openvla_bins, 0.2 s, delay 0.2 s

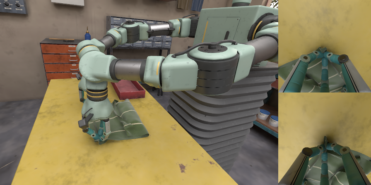R -213 62 672, -9 90 42, 93 -8 36, 8, tips 0 -4 147, 10 7 146, -17 10 145. L -136 148 506, -9 90 42, -93 7 -36, 2, tips 0 6 146, 7 -7 146, -10 -5 144. Base. Camera 373, 8 -90 -42

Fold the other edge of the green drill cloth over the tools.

131 120 125 128 128 128 1 128 128 128 128 128 128 128 128 128 131 120 125 128 128 128 8 128 128 128 128 128 128 128 128 128 128 128 128
